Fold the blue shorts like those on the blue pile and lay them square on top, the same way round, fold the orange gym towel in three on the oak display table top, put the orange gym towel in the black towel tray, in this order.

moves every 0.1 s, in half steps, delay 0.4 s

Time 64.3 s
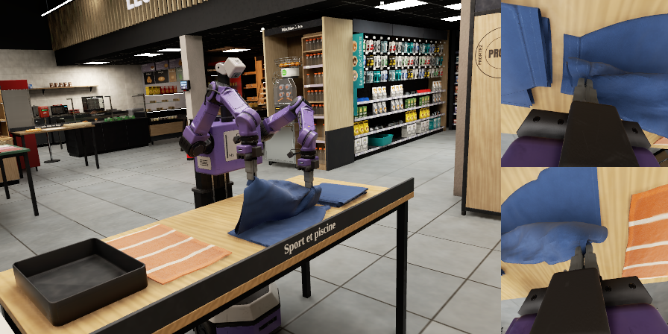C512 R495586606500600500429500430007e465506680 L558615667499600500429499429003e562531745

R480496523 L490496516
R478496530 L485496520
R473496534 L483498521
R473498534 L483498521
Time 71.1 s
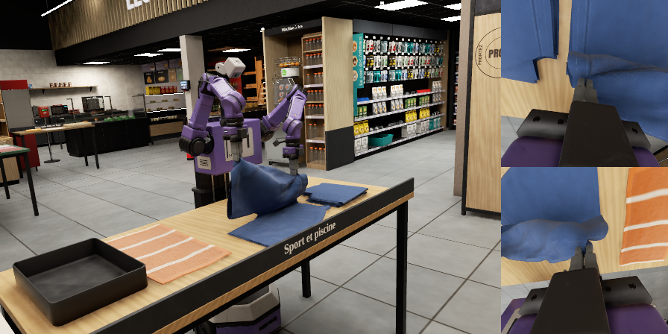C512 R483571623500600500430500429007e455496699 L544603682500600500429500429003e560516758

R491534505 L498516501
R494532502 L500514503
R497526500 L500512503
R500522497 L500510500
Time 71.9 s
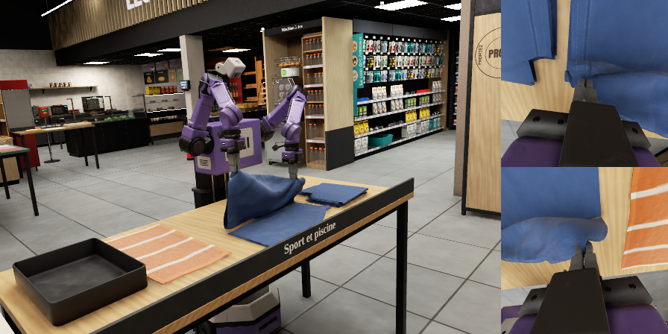C512 R479583625499600500430499429007e456496699 L543608683500600500429500429003e560517757

R542508456499500498500e527520460 L519504482
R543508455 L521504481
R543510458 L521506481
R540514460 L518508481
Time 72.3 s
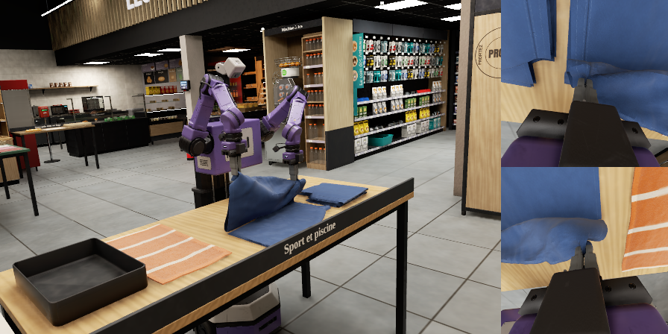C512 R481585622499600500430499429007e458497696 L544609682500600500429500429003e560518756

R535518464 L516510482
R534524465 L516512485e507520489
R532526467 L517512483
R532530469 L516514485
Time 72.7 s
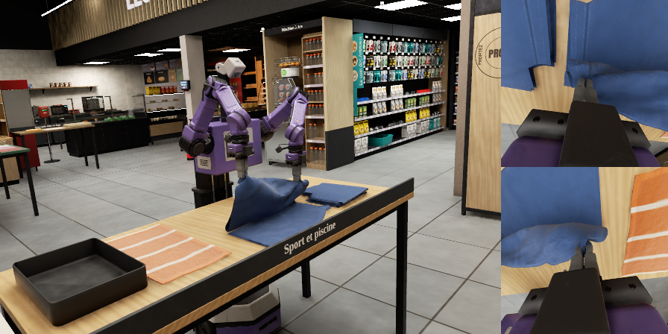C512 R488587616500600500430500429007e462501689 L547610679500600500429500429003e561520754

R530528471 L514514486
R526528474 L513514487
R521524478 L510512490
R517522483 L508510491
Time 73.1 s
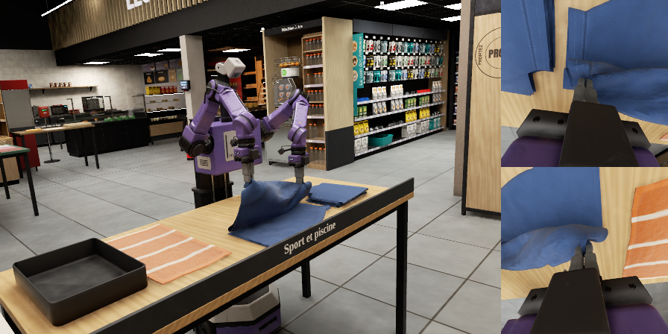C512 R493590610500600500430500429007e465505683 L549612676500600500429500429003e561523752

R513516487 L508508494
R509512492
R506506495 L503504497
hold
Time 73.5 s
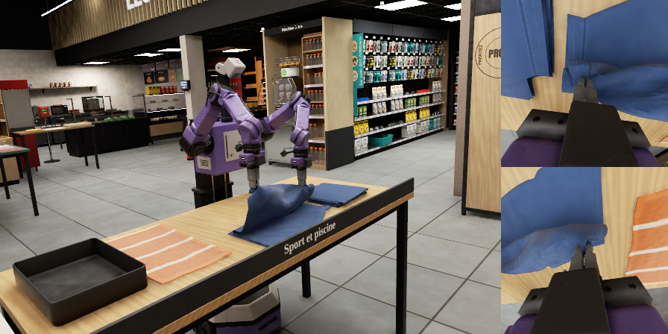C512 R498595605500600500430500429007e467509678 L552614674500600500429500429003e562525750

hold
hold
hold
R500502497 L500500500
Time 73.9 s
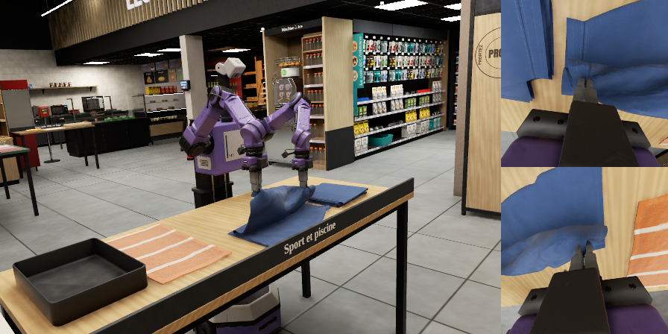C512 R499597604500600500430500429007e468511676 L553615673500600500429500429003e562526749

R503506495 L503502497501500502500
R510512490 L505506496
R516516485 L509508492503500503500
R522524480 L512512490504500505500
R524530476 L513514487504500505500
R527536473499502498500 L514518486505500506500
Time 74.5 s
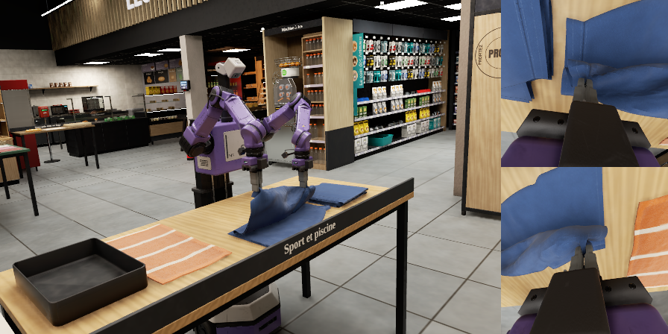C512 R500598603500600499430500429007e469511675 L553616673500600500429500429003e562526749

R529538469 L514518486505500506500
R530540471 L514520486505500506500
R530540471 L514518486507500505500
R530542471499500498500 L514520486507500505500
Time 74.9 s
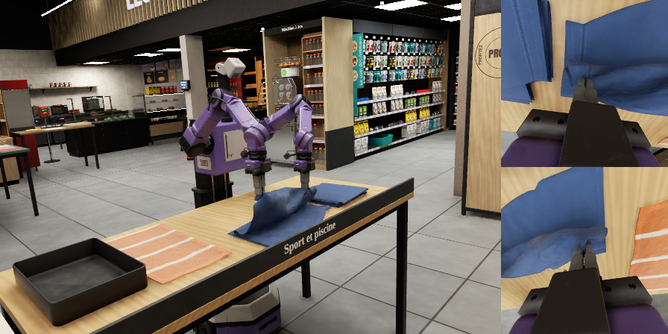C512 R503601601500600500430500429007e470515672 L554617672498600502429500429003e562529747

R529542469497500497500 L514520486507500505500
R527542470 L514520486506500508500
R529542472496500495500 L513522487506500508500
R529544472496500495500 L513520487506500508500
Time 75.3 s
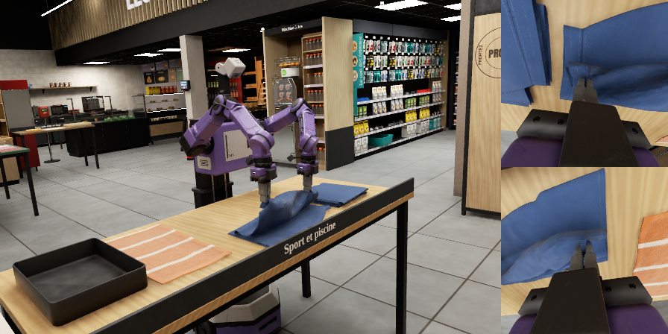C512 R507607596500600499429500429007e473521666 L557620669495600505429499429003e562534744

R529546472495500494500 L513522487508500507500
R527546473493500495500 L511522488508500507500
R527546473493500495500 L511522488508500507500
R526546474493500495500 L511522488507500505500
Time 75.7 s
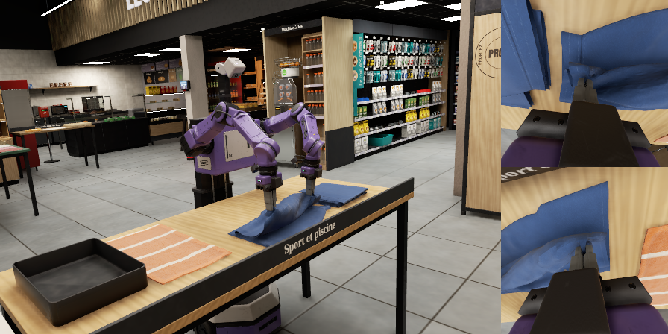C512 R512614591501600498429500429007e474529661 L559624667491599508429499429003e562539741

R524544476 L510522490505500506500
R521540478496500495500 L509520492505500506500
R518534481496500495500 L506516495504500505500
R513526484 L505512496
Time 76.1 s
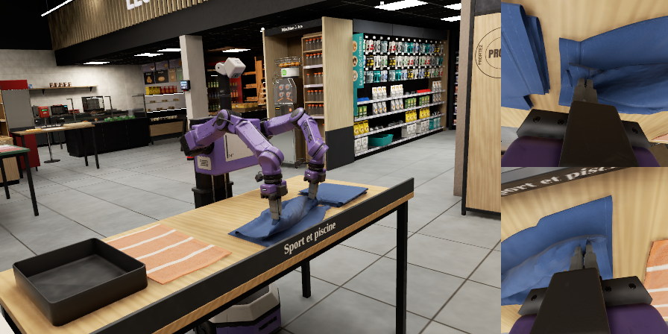C512 R516621587504600496429500429007e475536657 L561627665487598513429500429003e561546737

R508518491 L503508497504500502500
R503510495
hold
L500502500
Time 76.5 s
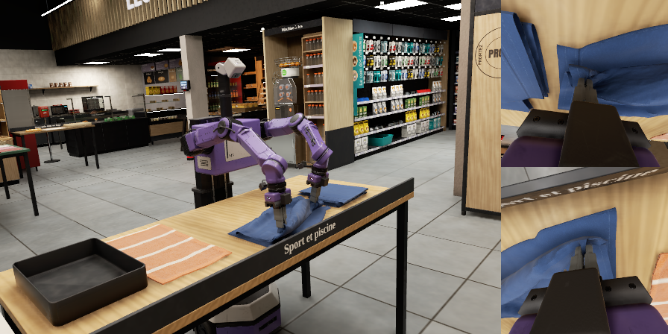C512 R520628583506600494429500429007e476544654 L562630663483597515430499429003e559552734

hold
hold
hold
hold
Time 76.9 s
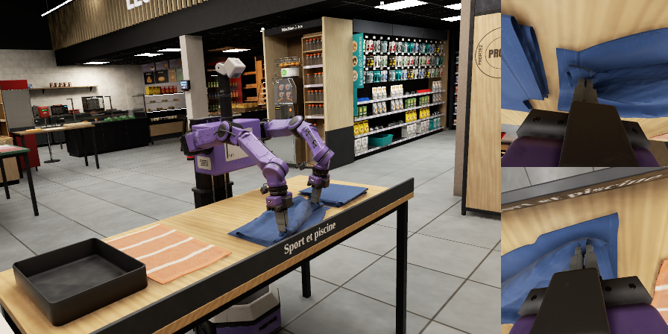C512 R521630582507599493429500429007e476547653 L563631663483597517430500429003e557554733

hold
R500498500500500500516 L501500502500500500518
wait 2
R500500500
hold
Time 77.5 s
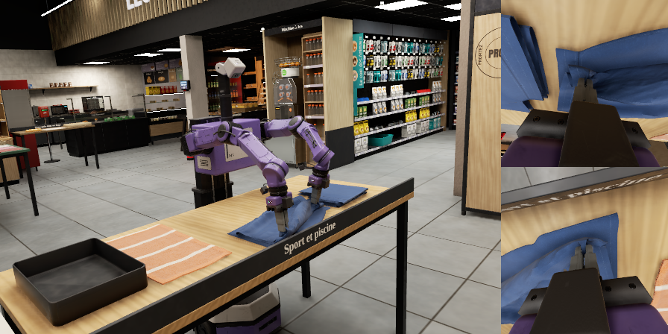C512 R521630582507599493429500429007e476547653 L563632663483597517430500429003e557555733

hold
hold
hold
hold
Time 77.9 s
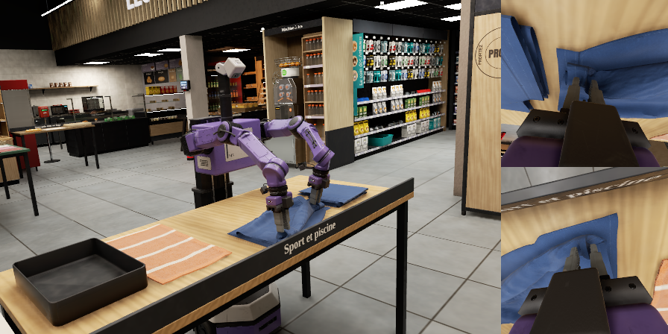C512 R521630582507599493429500429023e476547653 L563632663483597517430500429021e557554733

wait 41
R500500500500500500517 L500498500500500500518
hold
hold
L500500500
hold
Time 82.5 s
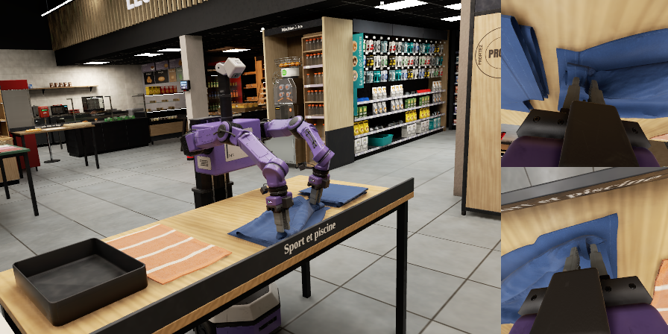C512 R521630582507599493429500429028e476547653 L563632663483597517430500429021e557554733

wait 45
R500500500500500500516 L500500500500500500517
hold
hold
hold
R500494500 L500496500
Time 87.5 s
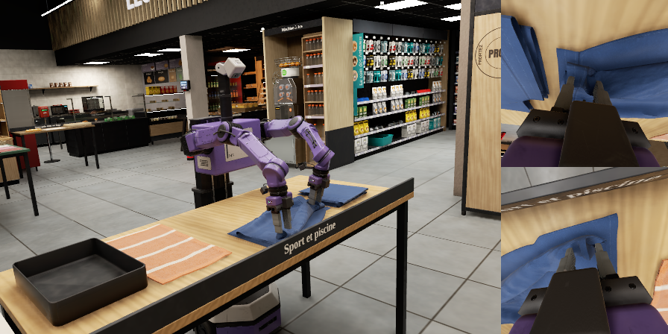C512 R521630582507599493429500429040e476547653 L563632663483597517430500429039e557555733

R501488502 L502490499499502498500
R501474502 L503478497495502497500
R501460502 L505466496492500493500
R500448500498500501500e504474512 L505454496490500490500e516456520
R500442500 L505446496488500489500
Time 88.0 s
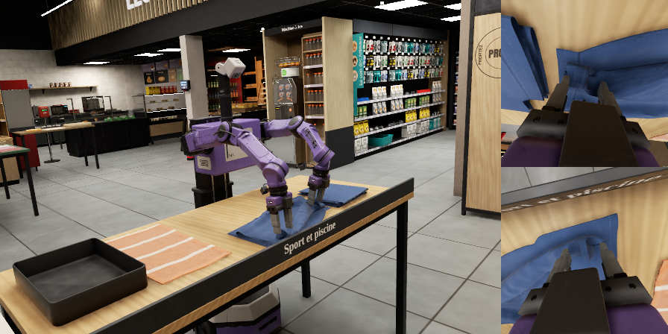C512 R521630582507600493429500429056e476547653 L563632663483597517430500429056e557555733

R500442503 L505442496488500489500
R498442504501500502500 L505440496488500489500
R493444508503500503500 L503440497488500489500
R487444513505500503500 L503440497488500489500
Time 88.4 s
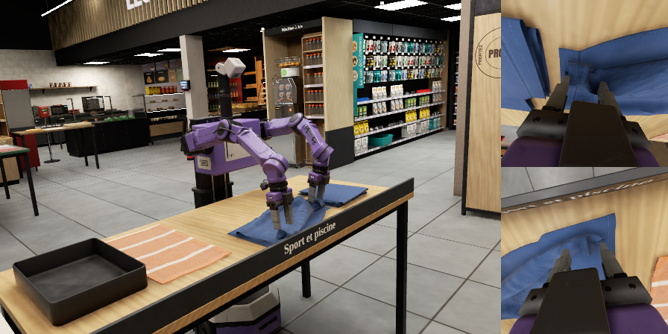C512 R521625582507599493429500429056e476544654 L564627662486598514429500429056e559550734

R482448519 L502442499490500490500
R479450522504500505500 L502444499490500490500
R479460522 L503450500492500491500
R484470518503500503500 L500460500494500492500
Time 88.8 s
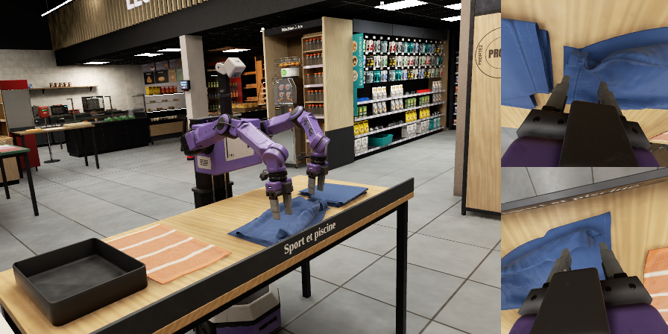C512 R521616582506600493429500429056e476540656 L564618662492599508429500429056e560542738

R487480513 L500472500496500495500
hold
hold
hold
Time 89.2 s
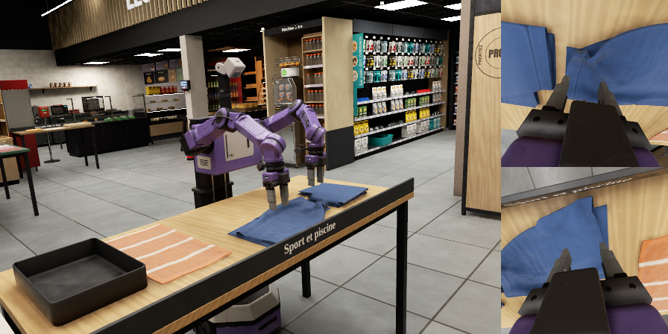C512 R518608585504600495429499429056e474533658 L565609661498600502429500429056e560534742

hold
hold
hold
B500500497
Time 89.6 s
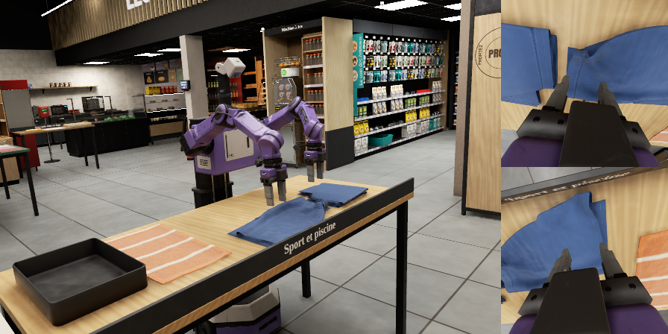C512 R517606587504600496429500429056e474530660 L565606661500600500429500429056e559531743

B500500488
L500500500 B500500474
R496500498 L497500497 B500500460
B500500448
R493500498 L495500497 B500500438
L497500500499502498500 B500500430
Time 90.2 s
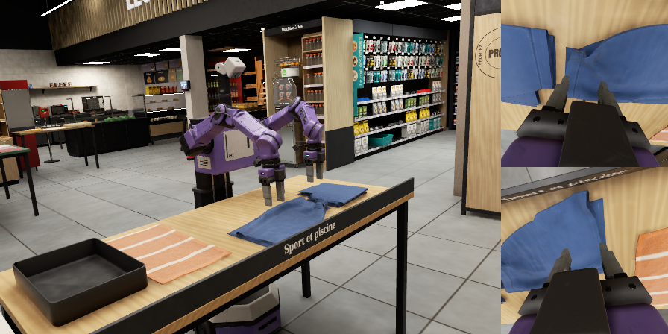C512 R513606586503600496428499431056e473530659 L563606660500600500428500431056e559531742

L497498500 B500500424
R497500500 B500500421
L497498500500500500500 B500500420
B500500421
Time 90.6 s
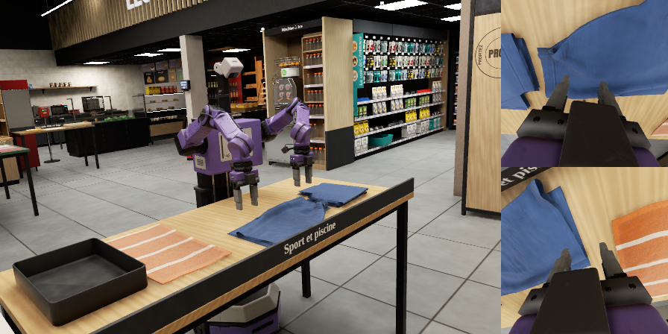C512 R485606579503600495418500443056e459530659 L546606644500600500418500443056e556532728

B500500425
L501500502 B500500432
B500500442
R504498502 B500500452
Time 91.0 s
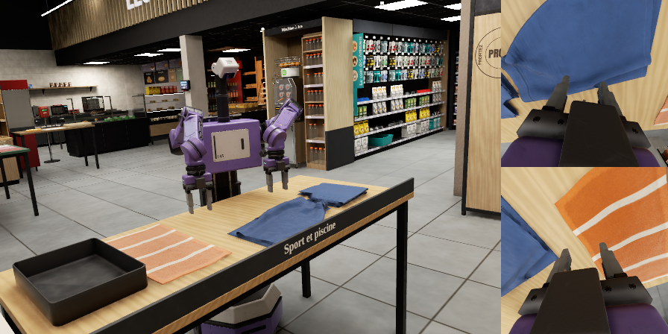C512 R443606578502600495407500463056e436530661 L517606628500600500407500463056e546531707

B500500464
L504500502 B500500478
R504500499 B500500491
R507498499 L506500501
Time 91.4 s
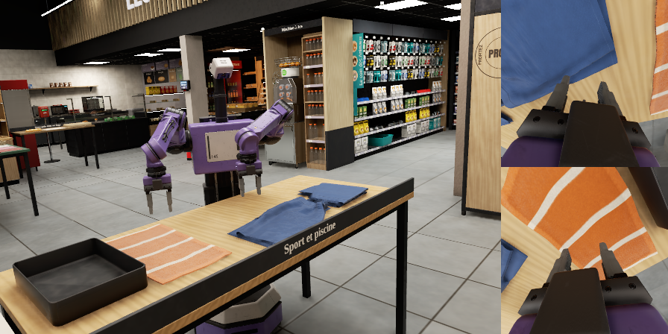C512 R409606584501600494402500481056e417530668 L491606619500600500402500481056e533531691

hold
hold
hold
hold
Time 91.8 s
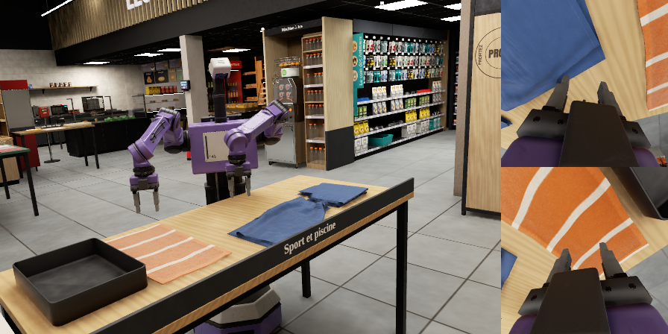C512 R400606587501600494401500486056e410530671 L483606618500600500401500487056e528531686

R505500503 L503500500500504500500
R512500506500498500500 L509500498500506500500
R522500511500496500500 L516500497500512500500
R530500515500494500503 L523500497500518500503
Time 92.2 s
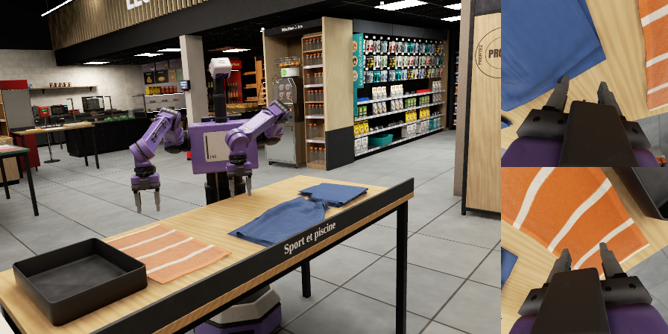C512 R400606587500600494401500486056e410530671 L484606618500600500401500487056e529531686

R540500522501494502500 L529500495500526500500
R548498525503492500500 L535500495500532500500
R559500532503490500500 L541500493500538500500
R564500536503488500500 L546502494500542500500
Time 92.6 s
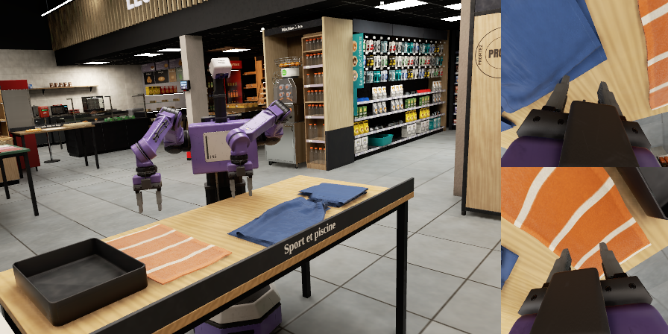C512 R402606588501600494401500485056e411529672 L485606617500600500400500491056e529531686

R570500536503488500500 L548502492500544500500
R571502538503488500503 L549502491500546500504
R571502538503488500500e523476525 L549502491500546500500e538518503
R572502539503486500500e515476522 L549504491500546500500
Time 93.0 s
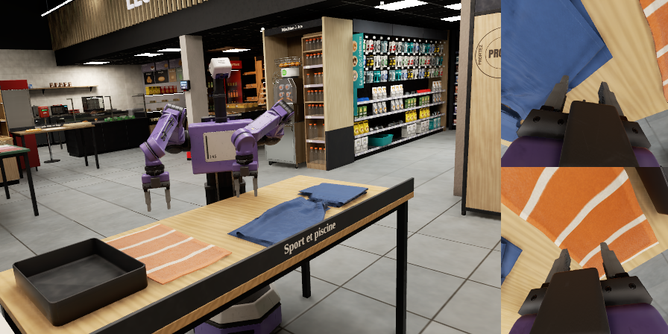C512 R410606592501600495402500481059e415526674 L491606617500600500400500508059e533532686

R572502539503486500500e505474522 L548504492500546500500
R574502538502486499503e503476520 L546504494500546500500
R572504539503488500500e504480517 L546506494499546498500
R573502537503488500500e503484516 L546506494499546498504
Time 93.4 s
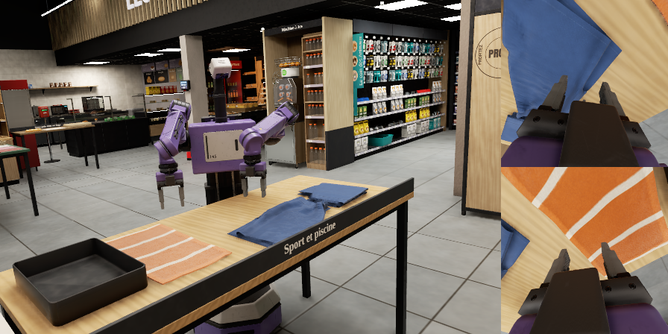C512 R421606598500600497403499474062e421523678 L498606615500600500406500533063e538534686

R573504537503488500500e503486513 L545506492500546500500
R573504537502486499503e502488512 L543506493500546500500
R571504538502486499500e503490510 L543506493500546500500
R572504539503486500500e501494507 L543506493500546500503
